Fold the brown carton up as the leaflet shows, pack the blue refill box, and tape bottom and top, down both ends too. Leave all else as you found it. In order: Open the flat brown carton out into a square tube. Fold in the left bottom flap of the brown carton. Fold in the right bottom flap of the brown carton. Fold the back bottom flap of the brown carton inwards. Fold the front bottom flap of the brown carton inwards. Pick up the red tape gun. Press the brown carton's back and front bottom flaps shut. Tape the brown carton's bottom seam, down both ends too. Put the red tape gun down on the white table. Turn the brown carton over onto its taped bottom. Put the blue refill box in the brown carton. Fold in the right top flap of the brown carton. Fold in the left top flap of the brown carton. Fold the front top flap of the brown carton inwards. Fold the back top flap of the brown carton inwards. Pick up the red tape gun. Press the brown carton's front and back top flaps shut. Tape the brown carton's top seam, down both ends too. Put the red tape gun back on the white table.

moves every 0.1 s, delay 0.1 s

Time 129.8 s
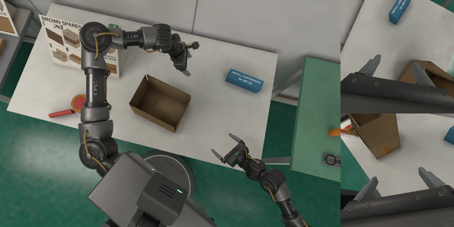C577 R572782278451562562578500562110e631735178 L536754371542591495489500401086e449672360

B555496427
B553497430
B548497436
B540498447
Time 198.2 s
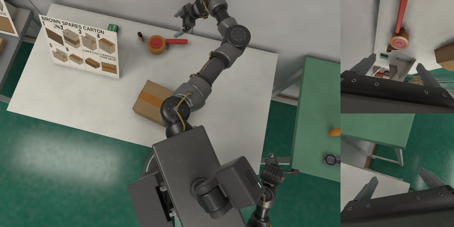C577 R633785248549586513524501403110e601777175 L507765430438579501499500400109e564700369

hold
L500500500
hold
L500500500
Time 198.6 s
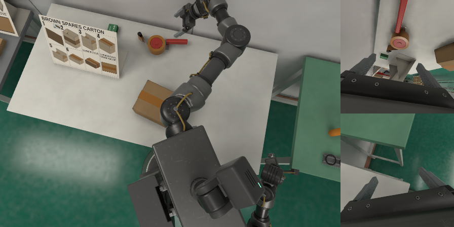C577 R633785248549586513524501403110e601777175 L507765430438579501499500400109e564700369

done
